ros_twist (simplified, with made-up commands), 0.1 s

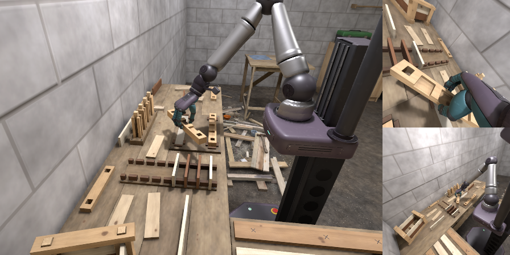R 480 -29 107, 0 1 -100, 82 57 0, 31, tips 15 24 124, 23 70 125, 6 70 125, -10 42 56, -22 42 51. Base. Camera 393 834 606, 6 -86 -51, -100 -9 3

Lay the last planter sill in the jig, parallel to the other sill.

twist: {linear: {x: 0.039, y: -0.209, z: -0.010}, angular: {x: 0.01, y: -0.01, z: -1.05}}
gripper: {position: 0.016}
thumb: {thumb_x: 0.000, thumb_y: 0.000, thumb_z: 0.000}
index: {index_x: 0.000, index_y: 0.000, index_z: 0.000}
middle: {middle_x: 0.000, middle_y: 0.000, middle_z: 0.000}
ring: {ring_x: 0.000, ring_y: 0.000, ring_z: 0.000}
little: {little_x: 0.000, little_y: 0.000, little_z: 0.000}
cmd_vel: {linear: {x: 0.000, y: 0.000}, angular: {z: 0.00}}
